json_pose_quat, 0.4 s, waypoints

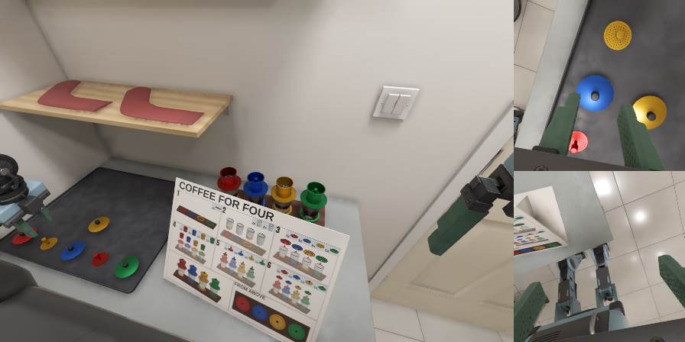R 300 -198 414, 0 0 -100, -14 -99 0, 110. L 312 683 139, -2 13 -99, 99 14 0, 38. Base. Head 15 40. Camera 136 22 619, 74 20 -64, 26 -97 0
{"right": {"position": [0.300, -0.198, 0.414], "rotation": [0.000, 0.997, -0.071, 0.001], "gripper": 0.110}, "left": {"position": [0.312, 0.683, 0.139], "rotation": [0.051, -0.653, -0.754, -0.042], "gripper": 0.038}, "base": [0.000, 0.000, 0.000], "head": [0.262, 0.698]}

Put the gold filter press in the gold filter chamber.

{"left": {"position": [0.314, 0.760, 0.064], "rotation": [0.062, -0.701, -0.707, -0.063]}, "head": [0.259, 0.698]}
